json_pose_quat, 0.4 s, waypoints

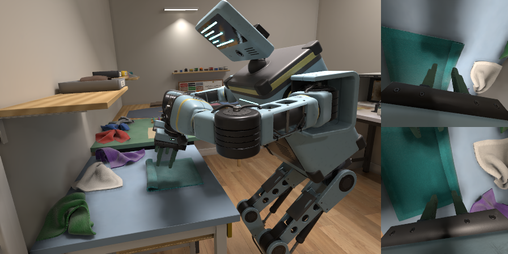R 534 -79 835, 31 22 -93, 95 0 32, 35. L 534 64 836, 31 -10 -95, 95 0 31, 35. Base. Camera 570 818 1162, -18 -95 -25, -98 19 -5
{"right": {"position": [0.534, -0.079, 0.835], "rotation": [0.037, 0.682, 0.706, 0.190], "gripper": 0.035}, "left": {"position": [0.534, 0.064, 0.836], "rotation": [0.147, 0.702, 0.693, 0.074], "gripper": 0.035}, "base": [0.000, 0.000, 0.000]}

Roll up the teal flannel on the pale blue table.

{"right": {"position": [0.562, -0.079, 0.828], "rotation": [-0.128, 0.707, 0.695, 0.028]}, "left": {"position": [0.562, 0.064, 0.828], "rotation": [-0.015, 0.701, 0.708, -0.088]}}
